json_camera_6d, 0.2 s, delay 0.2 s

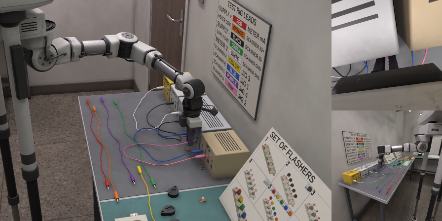R 93 119 1688, -4 88 48, 25 47 -85, 10. Base. Camera 946, 5 -88 -47
{"arm": {"position": [0.093, 0.119, 1.688], "rotation": [0.967, -0.089, 0.238, 0.252, 0.470, -0.846], "gripper": 0.010}, "base": [0.000, 0.000, 0.000]}

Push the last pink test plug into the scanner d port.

{"arm": {"position": [0.111, 0.118, 1.691], "rotation": [0.967, -0.091, 0.238, 0.252, 0.469, -0.846], "gripper": 0.000}, "base": [0.000, 0.000, 0.000]}
